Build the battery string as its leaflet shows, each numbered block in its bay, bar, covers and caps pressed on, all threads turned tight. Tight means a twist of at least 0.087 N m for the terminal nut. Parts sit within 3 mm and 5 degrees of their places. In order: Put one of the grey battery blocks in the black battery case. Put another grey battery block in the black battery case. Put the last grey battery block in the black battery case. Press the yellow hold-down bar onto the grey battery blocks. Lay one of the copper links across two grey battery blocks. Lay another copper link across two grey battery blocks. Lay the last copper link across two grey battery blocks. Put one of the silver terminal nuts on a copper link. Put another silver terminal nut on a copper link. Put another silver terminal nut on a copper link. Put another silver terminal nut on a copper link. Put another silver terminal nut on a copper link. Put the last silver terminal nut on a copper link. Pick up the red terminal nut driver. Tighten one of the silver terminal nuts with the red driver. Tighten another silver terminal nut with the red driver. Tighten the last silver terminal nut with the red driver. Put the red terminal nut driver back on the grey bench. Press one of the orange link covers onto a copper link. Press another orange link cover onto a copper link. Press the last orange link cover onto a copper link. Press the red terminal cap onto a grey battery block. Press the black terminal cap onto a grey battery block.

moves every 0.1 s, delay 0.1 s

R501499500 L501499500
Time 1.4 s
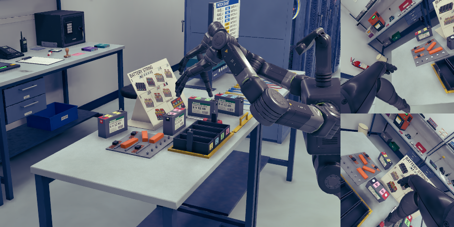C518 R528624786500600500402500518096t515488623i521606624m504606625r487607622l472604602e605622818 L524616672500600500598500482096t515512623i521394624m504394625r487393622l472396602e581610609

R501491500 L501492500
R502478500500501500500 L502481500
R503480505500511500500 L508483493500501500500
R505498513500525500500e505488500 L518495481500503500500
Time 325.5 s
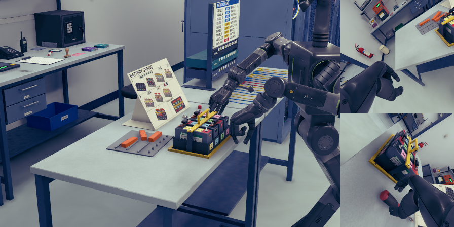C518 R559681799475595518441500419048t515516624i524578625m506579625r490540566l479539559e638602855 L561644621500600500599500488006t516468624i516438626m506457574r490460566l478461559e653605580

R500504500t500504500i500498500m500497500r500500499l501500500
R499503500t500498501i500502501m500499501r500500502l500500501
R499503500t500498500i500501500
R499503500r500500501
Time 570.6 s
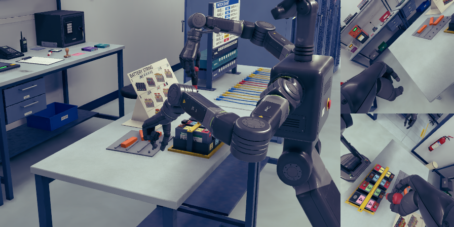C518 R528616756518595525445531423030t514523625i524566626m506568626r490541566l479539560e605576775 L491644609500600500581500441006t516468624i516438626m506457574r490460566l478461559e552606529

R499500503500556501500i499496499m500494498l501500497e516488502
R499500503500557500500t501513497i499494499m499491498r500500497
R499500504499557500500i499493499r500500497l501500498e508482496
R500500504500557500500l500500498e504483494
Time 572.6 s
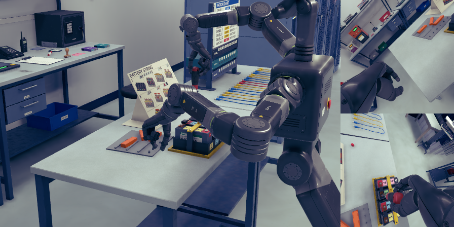C518 R529616758471595491590531531028t515525624i524567625m506569625r490543556l478541551e596555759 L491644609500600500581500441006t516468624i516438626m506457574r490460566l478461559e552606529

hold
R501500501500494500500t501510498i499497499m500494498
R501500502500486500500t500503500i500499500m500498500
R500500503500469501500t500499500i500501500m500501500
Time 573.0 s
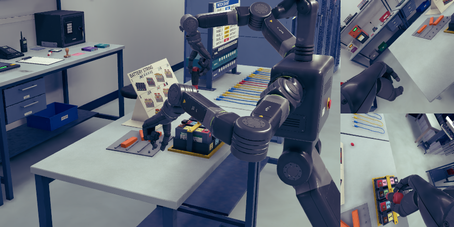C518 R529616757471595489589531533028t515525624i523567625m506569625r490543556l478541551e596556759 L491644609500600500581500441006t516468624i516438626m506457574r490460566l478461559e552606529

R499500503500454501500t500499500i500501500m500502500e511499507
R498500503500445500500t500499500i500502500m500502500
R498500502501444500500t499498500i500503500m500503500
R497500501500444500500t499498500m500503500e516505512
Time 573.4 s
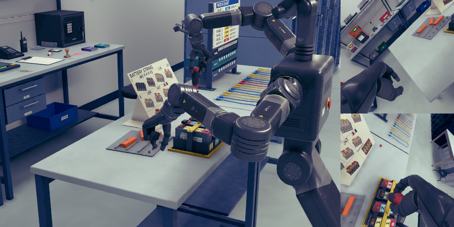C518 R529617758482595475556531577032t516523624i523569625m506571626r490543556l478541551e601556762 L491644609500600500581500441006t516468624i516438626m506457574r490460566l478461559e552606529

R497499500500444500500i500503500m500502500r500499502l500499501
R497499500500444501500t500499500r500497503l501498503
R498499499500444501500r500498506l501498505e516511514
R499499499500443500500r500499504
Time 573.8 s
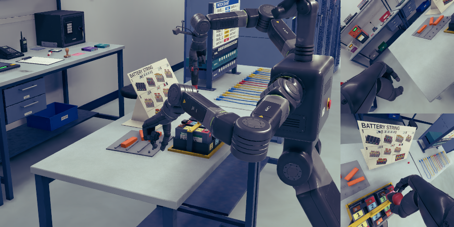C518 R528617757506595469482531593037t515521624i523572625m506574626r490541558l478540552e607559768 L491644609500600500581500441006t516468624i516438626m506457574r490460566l478461559e552606529

R499499498501444500500r500500503
R499500498500444501500r500500502l500500502e509515512
R500500497500444501500r500500502
R501499497500444500500r500500502l500500502
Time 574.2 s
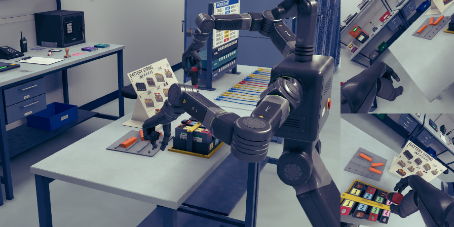C518 R528617757526595484420531551038t515521624i523573625m506574626r490540562l479539556e612565773 L491644609500600500581500441006t516468624i516438626m506457574r490460566l478461559e552606529

R502500497500444500500r500500502e497516506
R502499498500444500500r500500502l500500502
R503499498500444500500r500500502
R503500498500444500500e487511499
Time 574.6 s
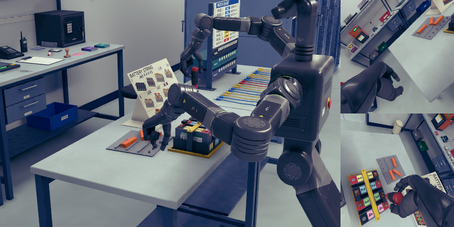C518 R528617757530595508408531476038t515521624i523573625m506574626r490540565l478539559e611572775 L491644609500600500581500441006t516468624i516438626m506457574r490460566l478461559e552606529

R503500498500444500500
R504499498500443500500l501500500
R504499499500448500500e483507494
R503499500499467500500e489502495
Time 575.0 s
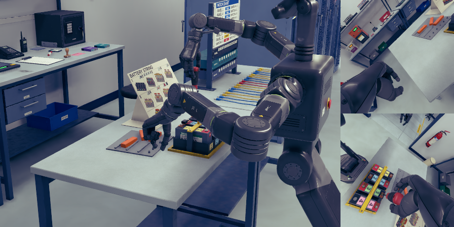C518 R529617756515595528455531416038t515521624i523573625m506574626r490540566l478539560e604577774 L491644609500600500581500441006t516468624i516438626m506457574r490460566l478461559e552606529

R502499501500487500500
hold
hold
hold
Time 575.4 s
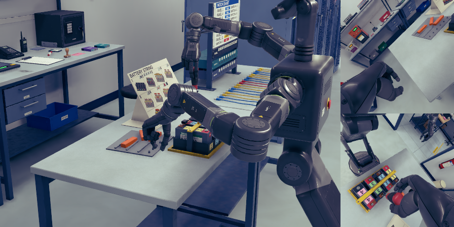C518 R529617756506595530482531407038t515521624i523573625m506574626r490540566l479539560e601577773 L491644609500600500581500441006t516468624i516438626m506457574r490460566l478461559e552606529

hold
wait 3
R501499500500506500500t500502500i500498500m501497500
R500499501500514500500t500508500i500493500m501492500
R499500502500531500500t500509500i500491500m500491500
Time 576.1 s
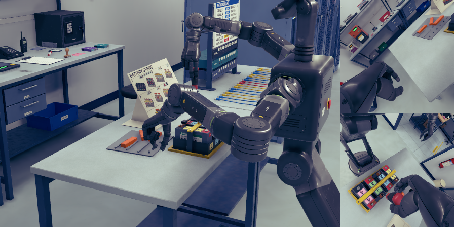C518 R529617756507595530479531407037t515521624i523572625m506573626r490540566l479539560e602577773 L491644609500600500581500441006t516468624i516438626m506457574r490460566l478461559e552606529

R499500502500546501500t500505499i500498500m500498499r500500499e517494506
R499500502500554501500t501510497i500499499m499497498r500500497l500500498
R499500502499555500500t502516496i499497499m500495497e517489503
R498499503499555500500t502514497i499495499r500500497l501500497
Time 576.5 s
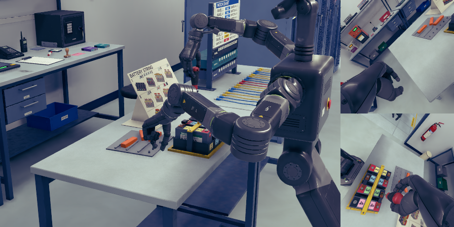C518 R528617756523595522430532436029t514525624i524568625m506570625r490540565l479539559e607575775 L491644609500600500581500441006t516468624i516438626m506457574r490460566l478461559e552606529

R499499504500556500500i499493499m500492498r500500497e512485498
R500500504500557501500t502513497i499493498l501501497e508483496
R501500504500557501500r500500497e505483494
R501500504500557500500l500500498e500483492
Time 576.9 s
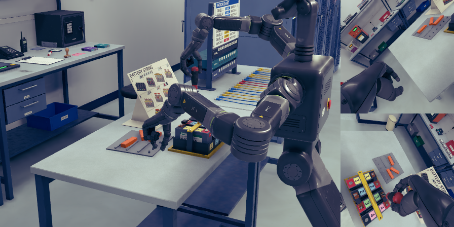C518 R528617757531595498405531506028t515526624i524568625m507569625r490540562l479539556e612569775 L491644609500600500581500441006t516468624i516438626m506457574r490460566l478461559e552606529

R501500504500556500500r500501497l500500498e495484490
R502500503500556500500e492483488
R503500503500557500500
R503500503500556500500r500501498l500501498
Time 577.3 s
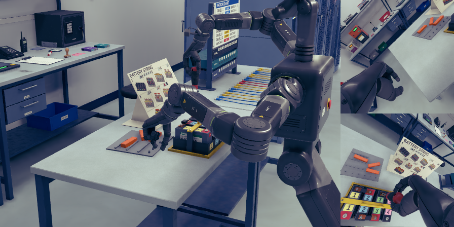C518 R528617757519595476440531573028t515526624i523568625m507569626r490541558l479540553e611562771 L491644609500600500581500441006t516468624i516438626m506457574r490460566l478461559e552606529

R504500502500556500500e484488485
R504500501499556500500e483488484
R504500501500557500500r499501499l500501499e483491485
R504500501500557500500e482495487
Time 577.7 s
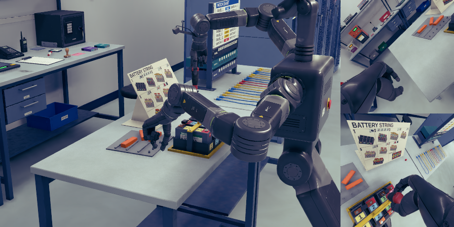C518 R528617758496595469512531594028t515526624i523568625m507569626r490541557l478541551e605557765 L491644609500600500581500441006t516468624i516438626m506457574r490460566l478461559e552606529

R504500500500556500500e484497488
R504500499499556500500e485499489
R504500499499552500500e487500491
R503500500500533499500e492501495
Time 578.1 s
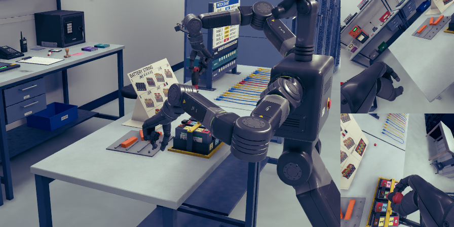C518 R529616758474595482577531555028t515526624i523568625m507569626r490542556l478542551e598555760 L491644609500600500581500441006t516468624i516438626m506457574r490460566l478461559e552606529

R502500500500513499500
hold
R501500501
hold
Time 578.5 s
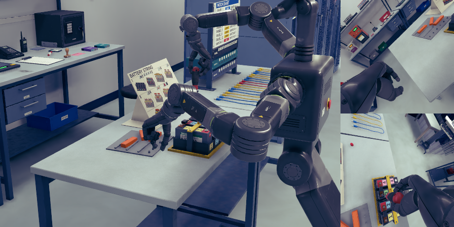C518 R529617757471595490590531530028t515526624i523568625m507569626r490542556l478542551e596555759 L491644609500600500581500441006t516468624i516438626m506457574r490460566l478461559e552606529

hold
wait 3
R501500502500495500500t502511497i499496499m500494498r500501500
R500500502500486500500t501504499i500498499m500498499
R499500502500469501500t500499500i500501500m500501500r500499500
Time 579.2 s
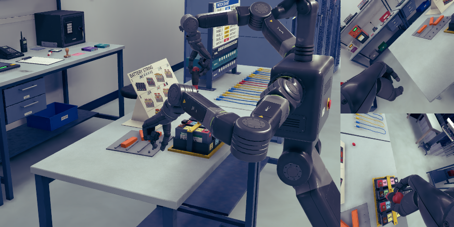C518 R529616758472595489589531535028t515526624i523568625m507569625r490542556l478542551e597555759 L491644609500600500581500441006t516468624i516438626m506457574r490460566l478461559e552606529

R499500503500453501500t499499500i500501500r500499500e511500508
R499499503500445500500t499499500i500502500m500502500
R498500502501444500500t499498500i500502500m500503500
R497500501500444500500t499497500i500503500m500504500e516504512
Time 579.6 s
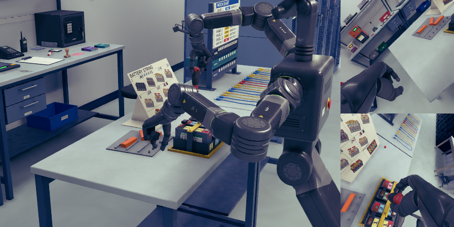C518 R529616758485595473547531582032t515523624i523570625m506571626r490542556l478542551e601556762 L491644609500600500581500441006t516468624i516438626m506457574r490460566l478461559e552606529

R497499500500445500500i500502500
R497499500500444500500i500501500m500501500l500500501
R498500499500444500500r500499502l501498502e516512514
R499499499500444501500r500498503l501498503
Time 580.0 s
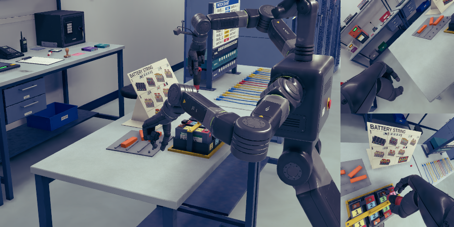C518 R528617757510595470473531591037t515521624i524572625m507574626r490542556l478542551e607559768 L491644609500600500581500441006t516468624i516438626m506457574r490460566l478461559e552606529

R499499498500444501500i500501500r500499506l501498503e513513513
R499500498500444501500r500500504l500499505
R500499498500444501500r500500503
R501500497500445500500r500500502l501499503e501517508
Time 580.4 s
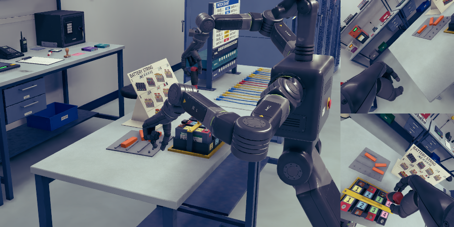C518 R528617757528595486415531542038t515521624i524573625m507574626r490540562l478539556e612565773 L491644609500600500581500441006t516468624i516438626m506457574r490460566l478461559e552606529

R501499497500444500500r500500502l501500502
R502499497500444500500r500500502e493514503
R503500498500444501500r500500502
R504500498500444501500r500500502l500500501
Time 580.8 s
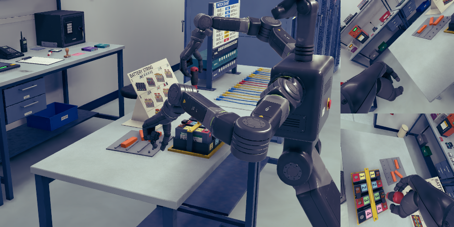C518 R528617756529595511411531467038t515521624i524573625m507574626r490540564l479539558e611572775 L491644609500600500581500441006t516468624i516438626m506457574r490460566l478461559e552606529

R504499499500445500500e484510497
R504499499500444500500e482505494
R504499499500447500500e482504493
R503500499500466500500
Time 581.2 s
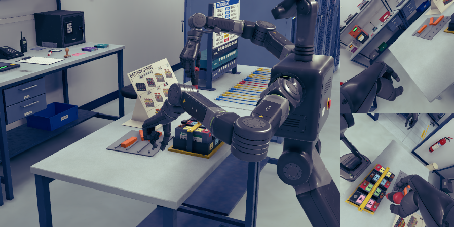C518 R529617756512595528463531412038t515521624i524573625m507574626r490540566l479539559e604576774 L491644609500600500581500441006t516468624i516438626m506457574r490460566l478461559e552606529

R502500500500487500500
hold
hold
R501499501
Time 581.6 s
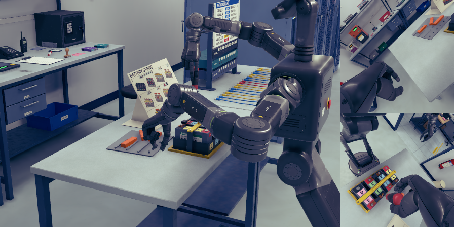C518 R529617756506595530481530407038t515521624i524573625m507574626r490540566l479539559e601577773 L491644609500600500581500441006t516468624i516438626m506457574r490460566l478461559e552606529

hold
R500499501500503500500t500506500i500496501m500494500
R500499501500508500500t500511500i500490501m500488500
R500499501500522500500i500489500m500489500
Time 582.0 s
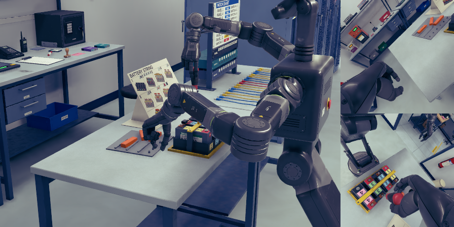C518 R528617756507595530479531407033t515523624i524571626m507571626r490540566l479539559e601577773 L491644609500600500581500441006t516468624i516438626m506457574r490460566l478461559e552606529

R500499501500540500500t501503499i500501499m500499499
R499500502500552500500t501510497i500503499m499498497r500500497l500501498e519491505
R498500503500555500500t502515495i499500498m499495496l501500497
R498499503500556500500t501513497i499497499r500500497l501501497
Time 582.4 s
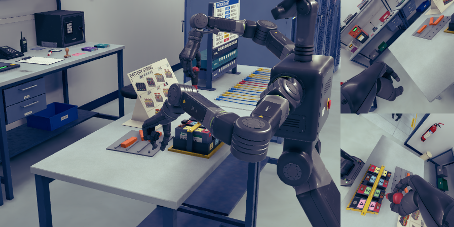C518 R528617756523595521431531435029t515525624i524568625m506571626r490540564l478539558e606575775 L491644609500600500581500441006t516468624i516438626m506457574r490460566l478461559e552606529

R499499503500556500500t501513497i499494499m500489497r500500497l501501497e514486500
R499499504500556501500r500500497
R500499504500557501500r500500497l500500498
R501500504500557500500i500496499m500490497r500501497l500500498e502483493
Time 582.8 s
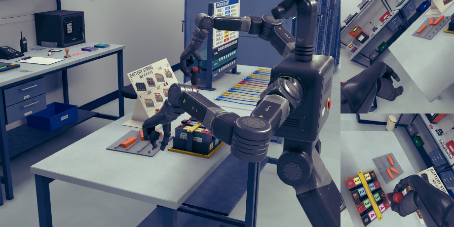C518 R528617757531595498405531506028t515526624i523567625m506570625r490540561l479540555e612570775 L491644609500600500581500441006t516468624i516438626m506457574r490460566l478461559e552606529

R502500504500556500500e497481490
R502500503500556500500t500514497r500501498l500501498e494481488
R502500503500556500500
R503500503500557500500r500501498l500501498
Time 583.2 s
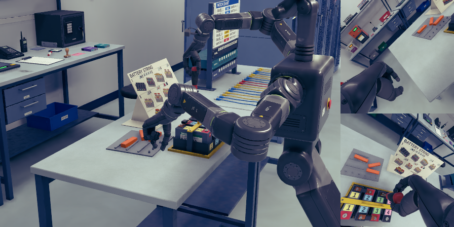C518 R528617757519595476439531573028t515526624i524566625m507570626r490541558l479541552e612563771 L491644609500600500581500441006t516468624i516438626m506457574r490460566l478461559e552606529

R504500503499557500500e485487485
R504500502499556500500e484487484
R504500501500556499500t502514496r499501499l500501500e482490484
R504500500500557499500e482493485
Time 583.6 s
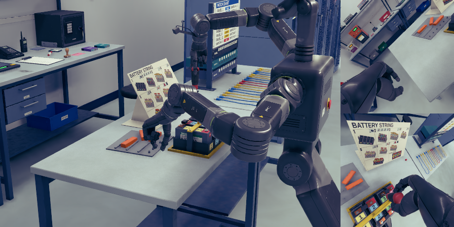C518 R528617758496595469512531594028t514526624i524566625m507570626r490542556l478541551e606557766 L491644609500600500581500441006t516468624i516438626m506457574r490460566l478461559e552606529

R504500500500556500500e483496487
R504500499500555500500e485498489
R504500499499556500500e486500491
R503500499499544500500
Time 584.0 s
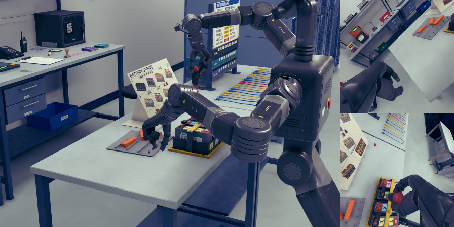C518 R529617757475595482577531556028t515526624i524566625m507570626r489543556l478542551e599555760 L491644609500600500581500441006t516468624i516438626m506457574r490460566l478461559e552606529

R502500500500522500500
hold
hold
R501500502500494500500t501510498i499498500m500493498
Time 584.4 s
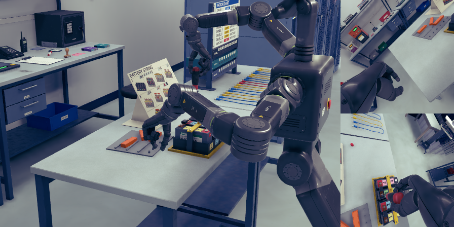C518 R529617757471595491590531530028t515526624i524566625m507570626r489543556l478542551e596555758 L491644609500600500581500441006t516468624i516438626m506457574r490460566l478461559e552606529

R500500502500486500500t500503500i500499500m500497500
R499500502500469500500t500499500i500501500m500501500
R499500503499453501500t500499500e512500508
R499500503500445501500t499499500i500502500m500503500
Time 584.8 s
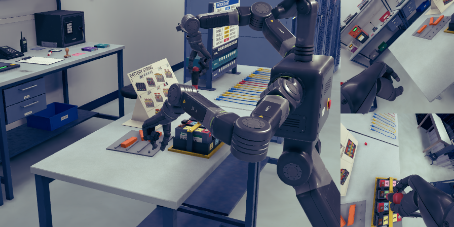C518 R529617758475595482576531557030t515524624i524567625m507571626r489543556l478542551e597556760 L491644609500600500581500441006t516468624i516438626m506457574r490460566l478461559e552606529

R498499503500445500500t499498500i500503500m500503500
R497499501500444500500i500503500m500503500e515504512
R497499500500444500500t500498500i500503500m500501500r500499502l500499501
R497499499501444501500t500498500r501497503l501498505
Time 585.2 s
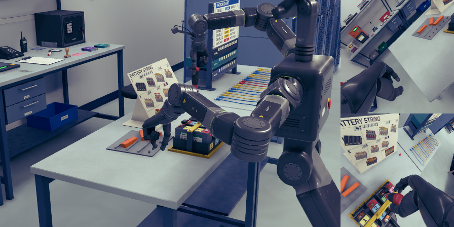C518 R528617758497595469511531594035t515522624i524570625m507574626r489543556l478542551e604557764 L491644609500600500581500441006t516468624i516438626m506457574r490460566l478461559e552606529

R498500500500444501500i500502501m500499500r500498506l500499503e517512515
R498499499500443500500r500499504l501498505
R499499498500443500500i500501500r500500503l501499504
R500500497500444501500r500500502e509515512
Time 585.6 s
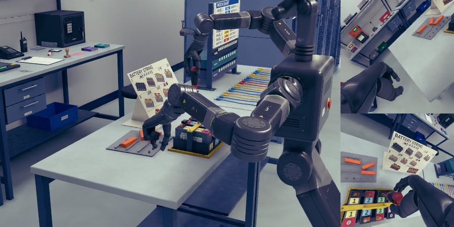C518 R528616757520595476439531572038t514521624i524573626m507574626r490540562l478540556e610561770 L491644609500600500581500441006t516468624i516438626m506457574r490460566l478461559e552606529

R500500498500444501500r500500502
R501499497500443500500r500500502l500500502
R502500497500444500500r500500502e497516506
R502499497500444501500r500500502
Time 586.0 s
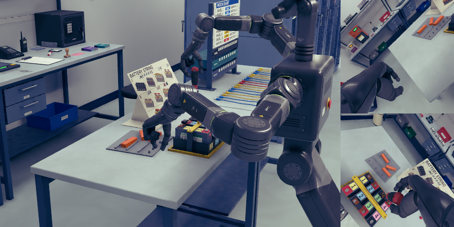C518 R528617757531595498405532505038t514520624i524573625m507574626r490540564l479539559e612569775 L491644609500600500581500441006t516468624i516438626m506457574r490460566l478461559e552606529

R502499498500445501500
R503499498500444500500e486510498
R504500498500443500500
R504499499500444500500
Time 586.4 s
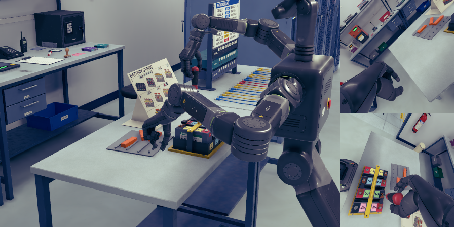C518 R528616756522595521431531434038t514520624i524573625m507574626r490540566l478539560e608574775 L491644609500600500581500441006t516468624i516438626m506457574r490460566l478461559e552606529

R504500500500447500500
R503500500500466500500e488502495
R502500500500487500500
hold
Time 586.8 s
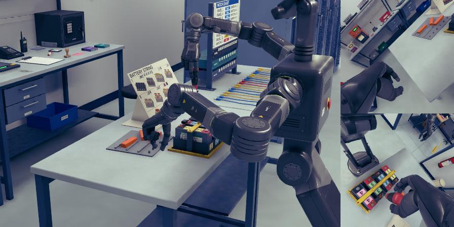C518 R529617756506595530481531407038t514520624i524573625m507574626r490540566l478539560e601577773 L491644609500600500581500441006t516468624i516438626m506457574r490460566l478461559e552606529

R502499501
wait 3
R501499501
hold
hold
R501500501500505500500t501506500i500495500m500494500
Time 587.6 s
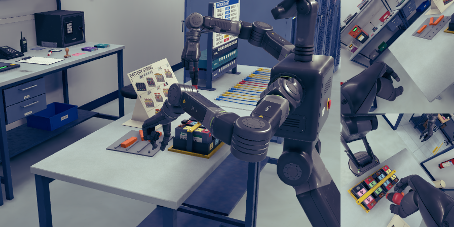C518 R529617756506595530481531407038t514520624i524573625m507574626r490540566l478539560e601577773 L491644609500600500581500441006t516468624i516438626m506457574r490460566l478461559e552606529

R500500501500514500500t501511500i500489500m500488500
R499499502500531500500t501505499i500498500m500497499
R498499502500546500500t501515496i499495498m499493497r500501498l501500498e516493505
R498499502500554500500t502528490i498491496m499488494r500500497
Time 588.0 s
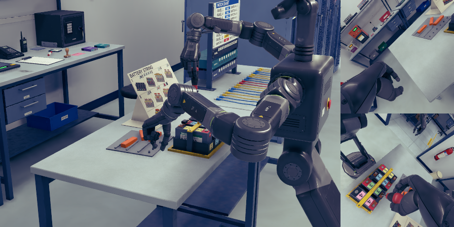C518 R528617757513595528461531413028t515525625i524566626m507568626r490540566l478539560e603577774 L491644609500600500581500441006t516468624i516438626m506457574r490460566l478461559e552606529

R499499502500556501500t503533487i498485495m499483493l501500497
R499499503500556501500t503531488r500500497e516487501
R499499503500556500500i498484495m499481492r500500497l501500497
R500499504500556500500r500500497
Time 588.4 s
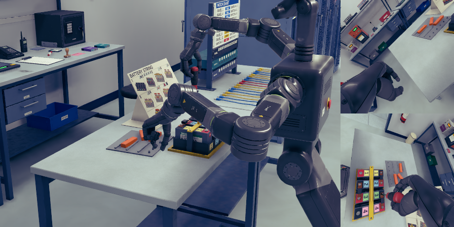C518 R528617757529595511410531468024t515529624i523566624m506569625r490540562l479539557e610572775 L491644609500600500581500441006t516468624i516438626m506457574r490460566l478461559e552606529

R501499504500556500500t503531487r500500497l500500498e504482494
R501499504500556500500r500501497l500500498e501480491
R502499503500557500500e496481489
R503499503500557500500r500501498l500501498
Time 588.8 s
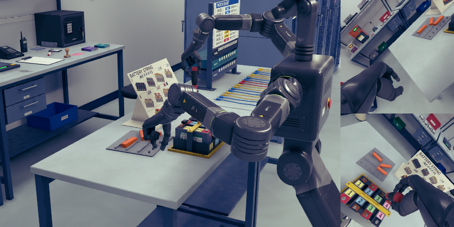C518 R528617757528595486415531543024t515528624i523566624m505568625r490540559l479539554e612565773 L491644609500600500581500441006t516468624i516438626m506457574r490460566l478461559e552606529

R503499503500557500500e488484486
R503499503500556500500
R504499502500557500500t502531487r499501499l500501499
R504500501499557500500e483490485
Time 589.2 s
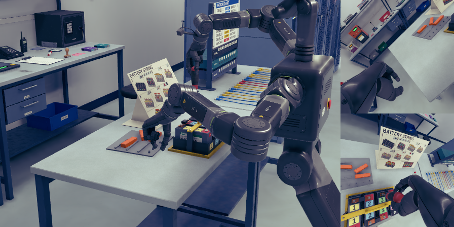C518 R528617758508595471473531591024t515528624i523566624m505568625r490541557l479540552e608559768 L491644609500600500581500441006t516468624i516438626m506457574r490460566l478461559e552606529

R504499500499555500500e482490484
R504499500499555499500r500502499l500501499e482494485
R504500499500556499500e483497487
R504500499500556500500e485499490
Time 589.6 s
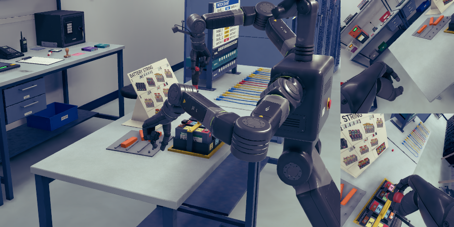C518 R529617758484595473549531581024t515528624i523566624m505568625r490542556l478541551e601555762 L491644609500600500581500441006t516468624i516438626m506457574r490460566l478461559e552606529

R504499499500552500500e488500492
R503499500499533500500
R502499500499512500500
hold
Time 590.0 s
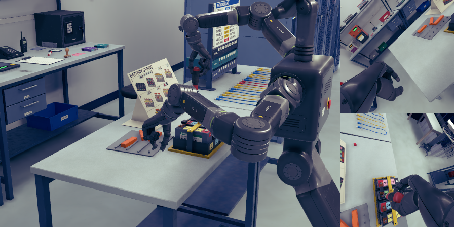C518 R529617758471595490590530532024t515528624i523566624m505568625r490543556l478542551e596555758 L491644609500600500581500441006t516468624i516438626m506457574r490460566l478461559e552606529

R501499501500500501500
hold
Rt501531487
Rt501524492i499489497m501486495
